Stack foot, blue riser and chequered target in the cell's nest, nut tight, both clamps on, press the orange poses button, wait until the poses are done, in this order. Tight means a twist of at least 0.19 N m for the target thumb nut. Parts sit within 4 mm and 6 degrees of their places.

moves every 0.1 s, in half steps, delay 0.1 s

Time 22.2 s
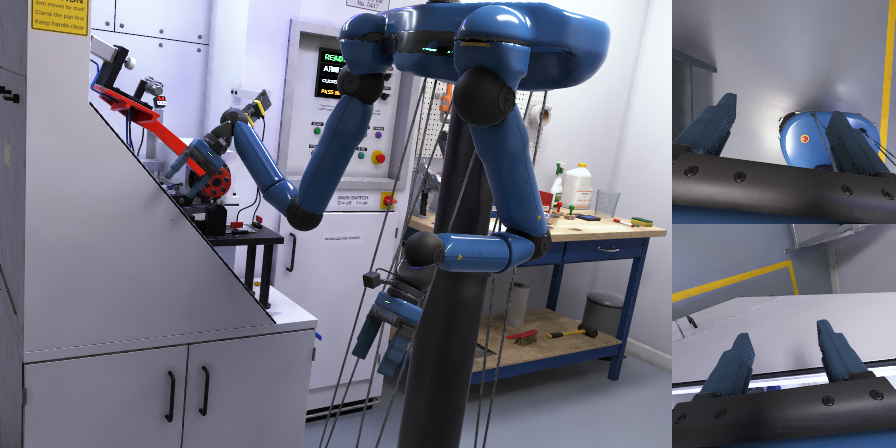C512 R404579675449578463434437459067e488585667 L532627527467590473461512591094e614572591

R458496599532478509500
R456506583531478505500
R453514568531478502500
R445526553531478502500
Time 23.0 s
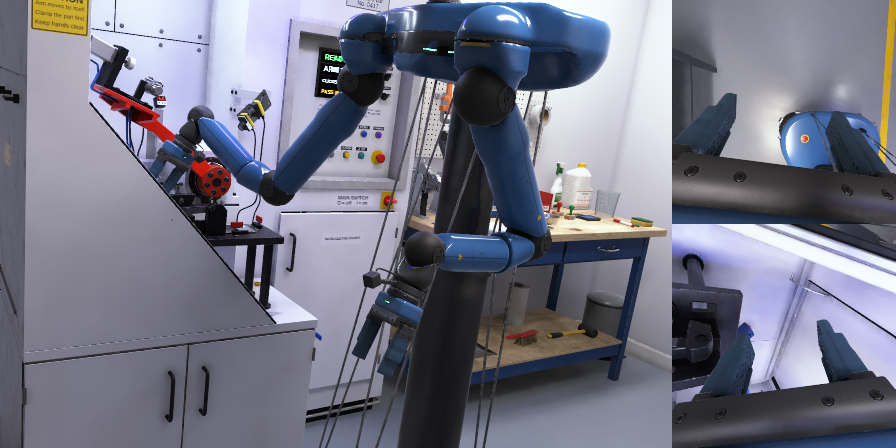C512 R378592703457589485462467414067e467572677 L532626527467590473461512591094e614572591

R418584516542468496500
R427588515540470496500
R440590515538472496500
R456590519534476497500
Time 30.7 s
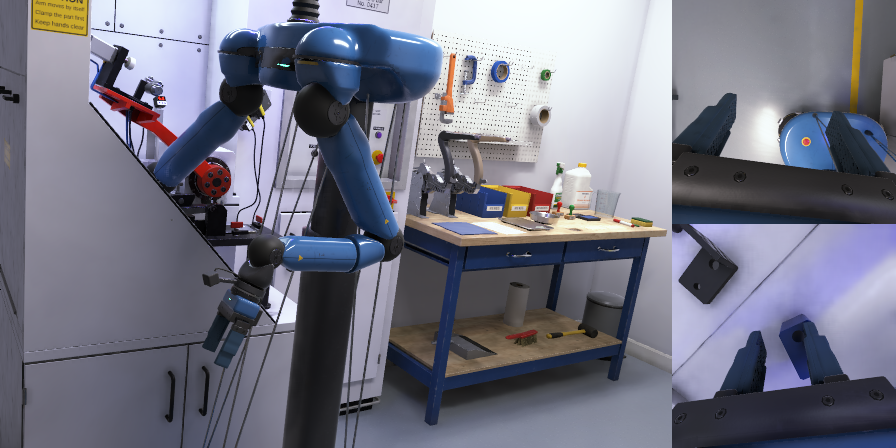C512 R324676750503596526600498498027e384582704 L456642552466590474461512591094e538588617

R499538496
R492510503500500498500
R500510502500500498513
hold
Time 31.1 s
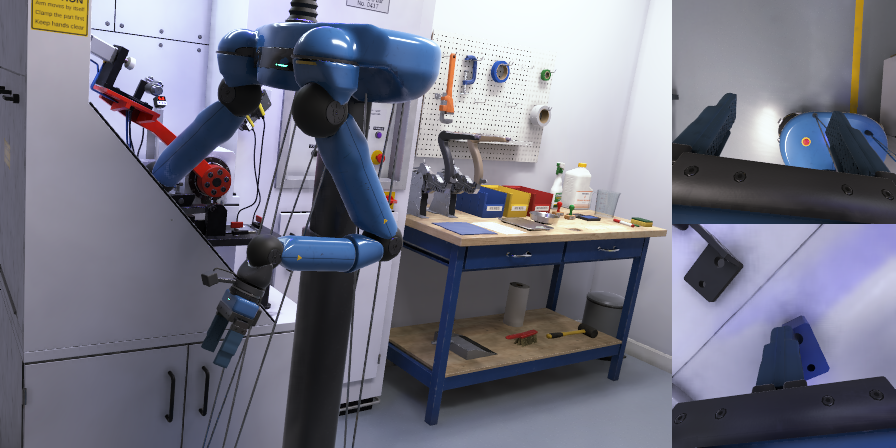C512 R321675750503596526600498499000e383582704 L455642552467590473460512591094e538588617

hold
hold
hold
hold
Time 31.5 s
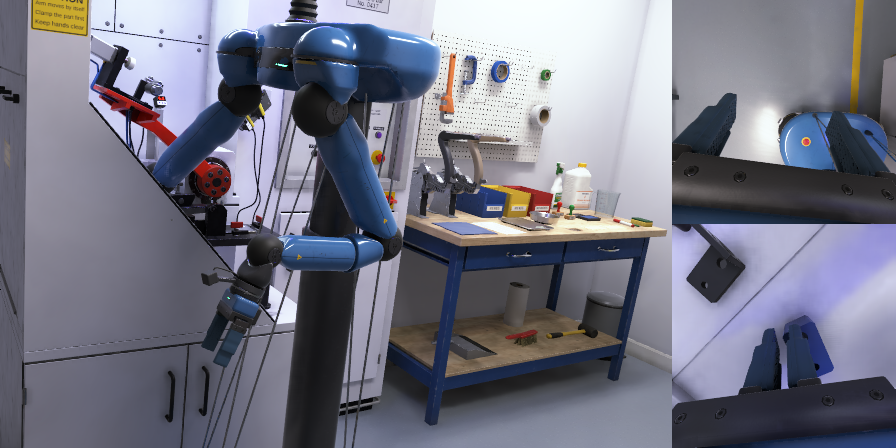C512 R322675750502596526600499498013e384582704 L455642552467590473460512591094e538588617

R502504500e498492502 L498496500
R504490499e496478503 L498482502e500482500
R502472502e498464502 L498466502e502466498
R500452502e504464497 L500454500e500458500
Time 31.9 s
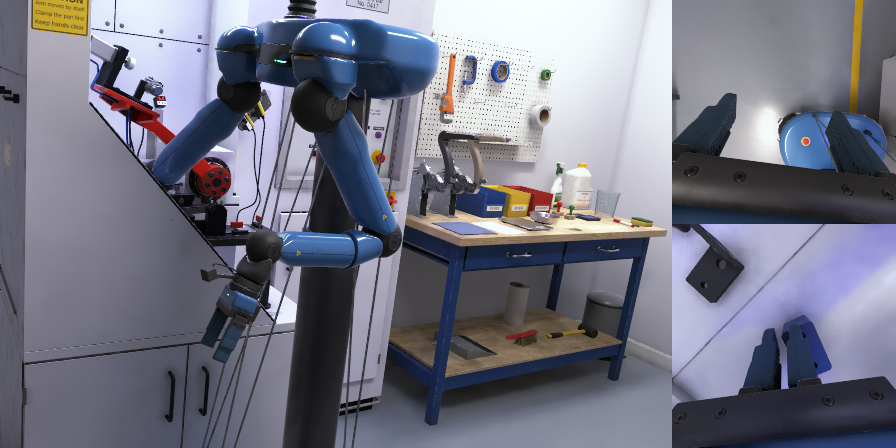C512 R322673751502596526600498498013e384578704 L455638553467590473461512591094e538584617

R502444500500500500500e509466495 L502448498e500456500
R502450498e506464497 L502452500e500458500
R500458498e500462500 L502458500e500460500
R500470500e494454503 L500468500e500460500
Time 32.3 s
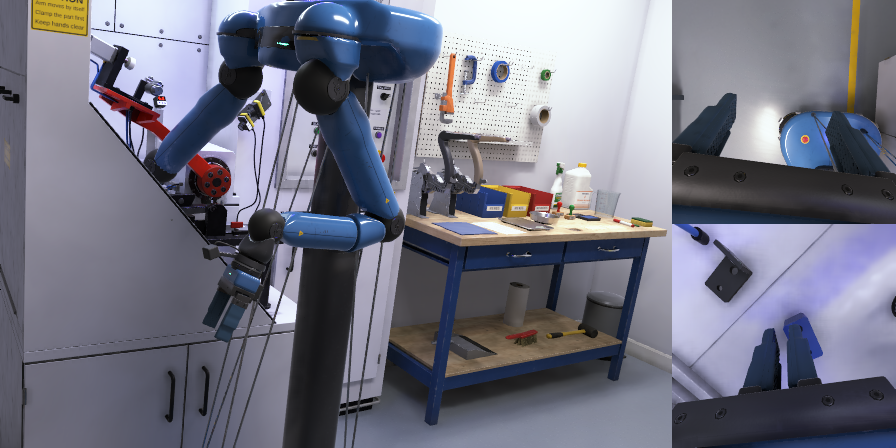C512 R322661750502596526600498498013e385570703 L455627552467590473461512591094e538574617

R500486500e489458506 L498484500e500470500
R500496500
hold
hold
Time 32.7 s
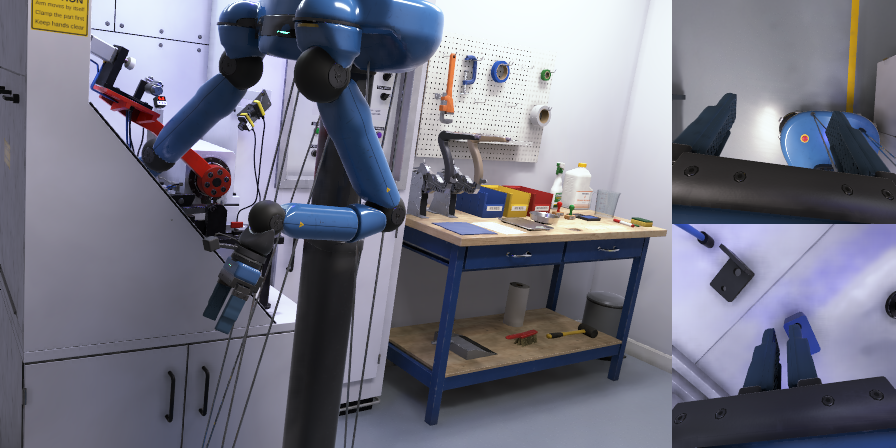C512 R322660751502597526600498498013e384565704 L455625552467590473461512591094e538571617

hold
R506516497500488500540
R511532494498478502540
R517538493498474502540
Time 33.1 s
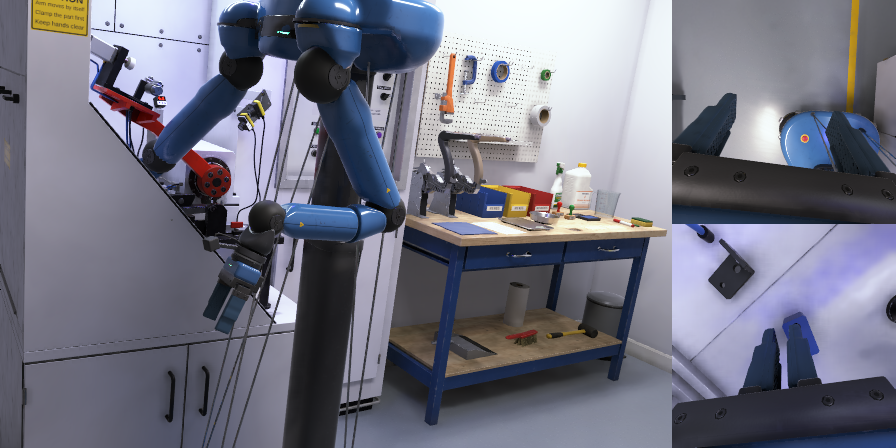C512 R323663750500597526600499507014e385566704 L455625552467590473461512591094e538571617

R515536494500474502540
R513532492500478502538
R511524492500482502500
R507514495
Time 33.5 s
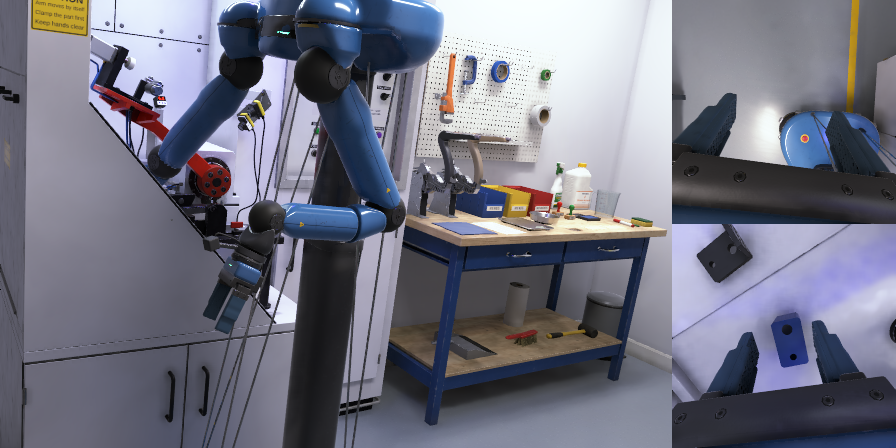C512 R327670748494597525597500524067e389569703 L455625552467590473461512591094e538571617

hold
hold
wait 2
R500500500500498500500 L500502500
R500502500
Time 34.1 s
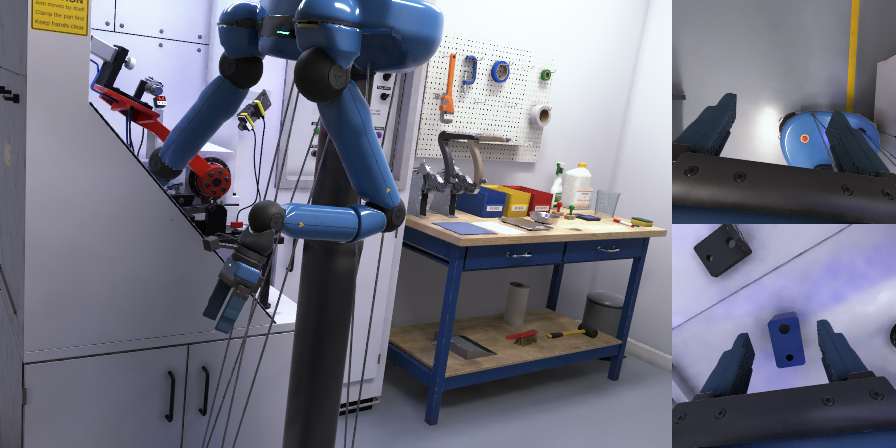C512 R327671748494597525597500525067e389569703 L455625552467590473461512591094e538571617

Re502504500 L500502500
R500504500 L500504500
R500506500e502508500 L502506500
R500506500e504510499 L502506500
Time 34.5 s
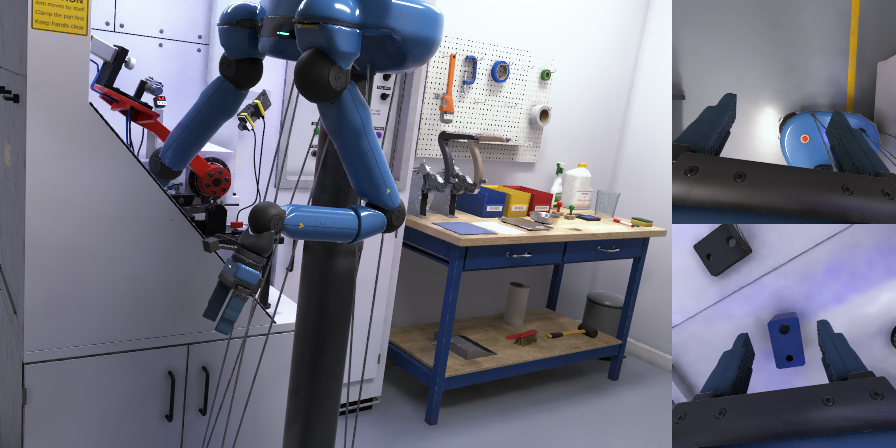C512 R327672748494597525597500525067e389570703 L455626552467590473461512591094e538572617

R500506500e502510500 L500506500
R500506500e500508500 L500506500
R500508500e500508500 L500508500
R500508500e500510500 L500510500
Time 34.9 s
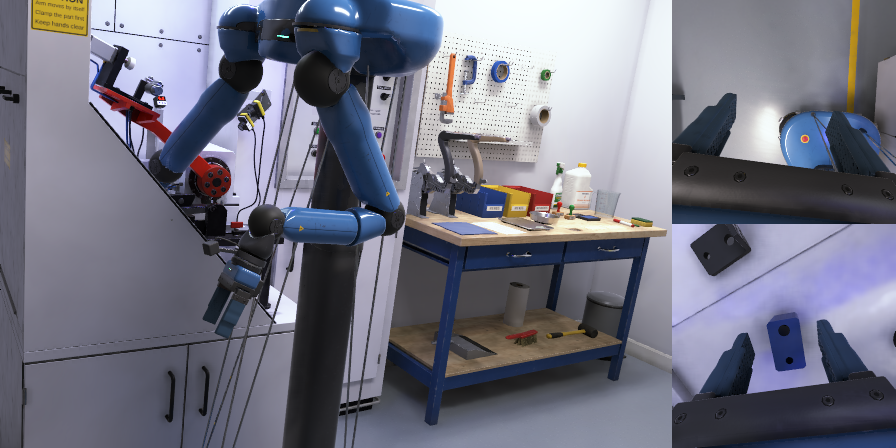C512 R327673748493597525597500525067e389572703 L455628552467590473461512591094e538573617

R500508500e500510500 L500510500
R502510500e500510500 L500508500
R502510500e500510500 L500508500
R500510500e500510500 L500510500
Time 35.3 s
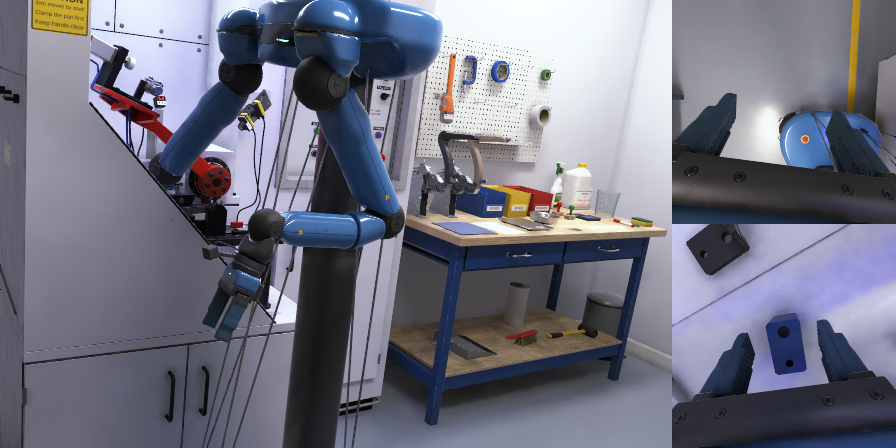C512 R327675748493597525597500525067e389574703 L455630552467590473461512591094e538575617

R500510500e500510500 L500510500
R500508500e500510500 L500508500
R500508500e500510500 L500508500
R500508500e500508500 L500508500
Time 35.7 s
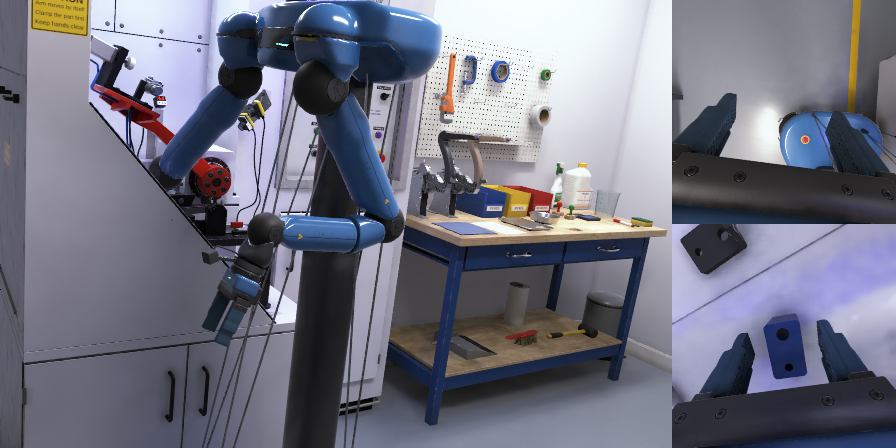C512 R327677748493597525597500525067e389576703 L455632552467590473461512591094e538577617

R500508500e500508500 L500508500
R500506500e500508500 L500508500
R500506500e500506500 L502506500
R500506500e500506500 L502504500
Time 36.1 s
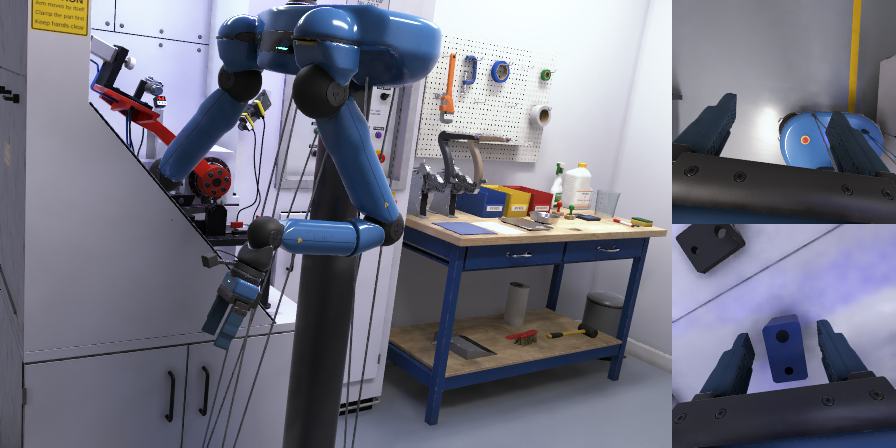C512 R327679748493597525597500525067e389578703 L455634553467590473461512591094e538579617

R500504500 L500504500
R500502500 L500504500
hold
hold
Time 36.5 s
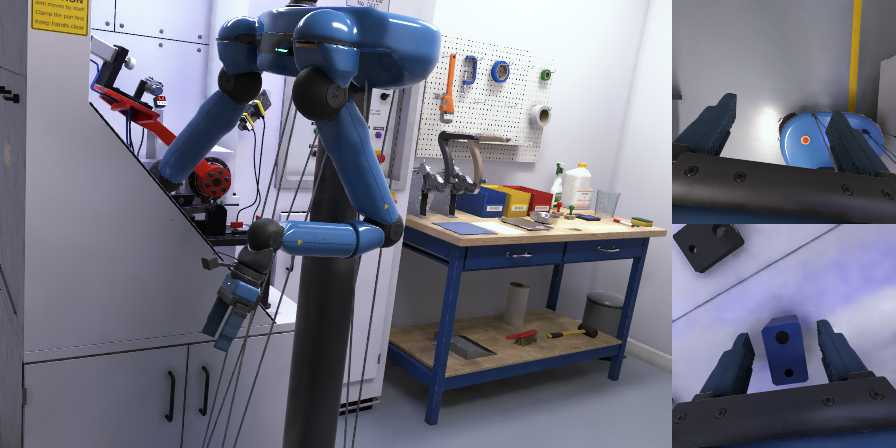C512 R327680748493597525597500525067e389578703 L455634552467590473461512591094e538580617

R500500500
L500500500
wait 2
R500500500500500500460
R500500500500500500460
R500498500500500500460
R500498500500500500460
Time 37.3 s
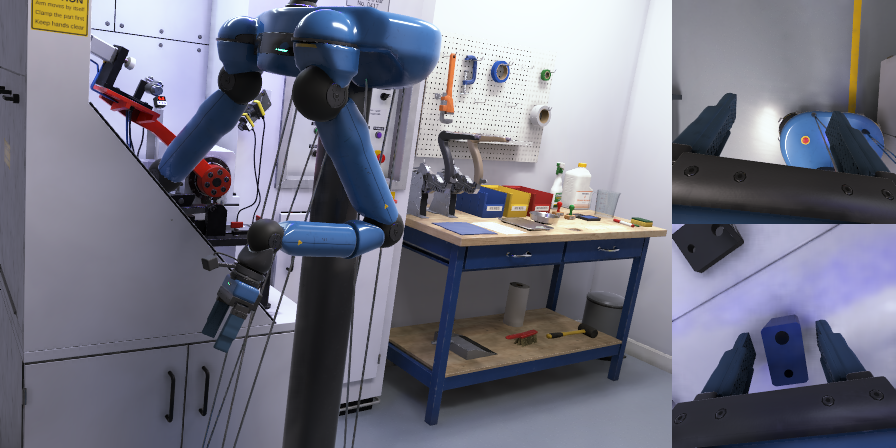C512 R327680748494597525597500525050e389578703 L455635552467590473461512591094e538580617

R500500500500500500460
R500500500500500500464
hold
hold
hold
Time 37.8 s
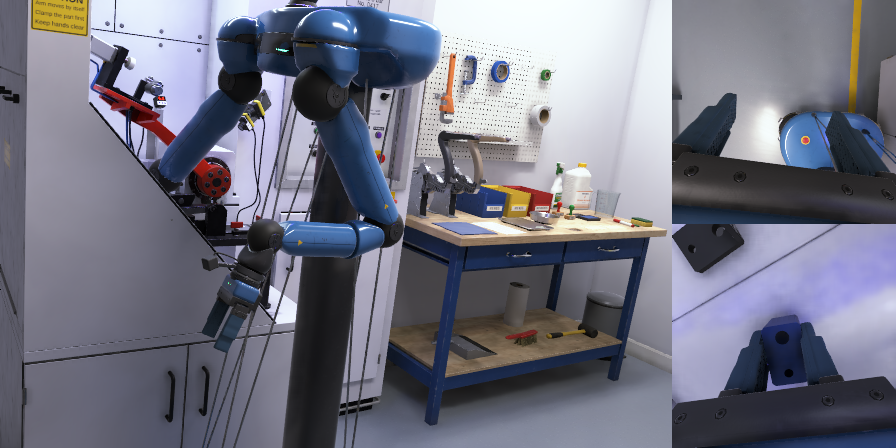C512 R327680748494597525597500525036e389578703 L455635552467590473461512591094e538580617

hold
R500498500 L500498500
R500488500e504494497 L500488500e500490500
R500472500e502476500 L500472500e500474500
R500456500e506466497 L500460500e500462500
R502450498e511468494 L502456500e500460500
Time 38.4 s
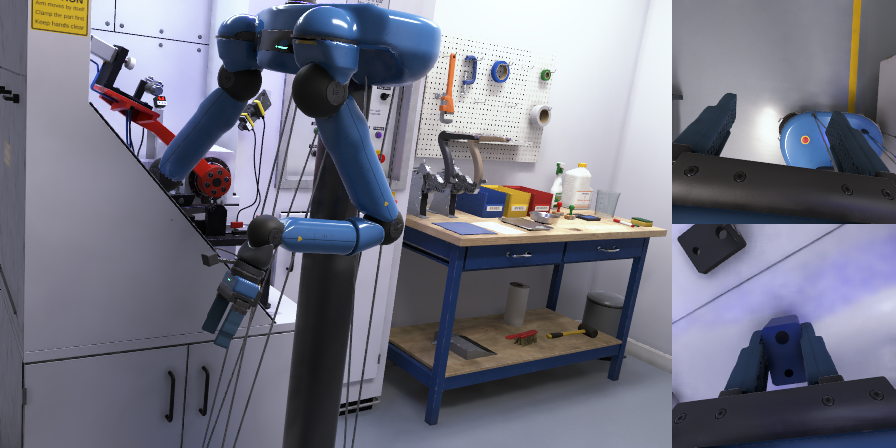C512 R326676748494597525597500525036e390574702 L455630553467590473461512591094e538575617

R502454498e508466497 L502458498e500460500
R502466500e494456503 L502470500e500462500
Re489470506 L500488500
R498496500
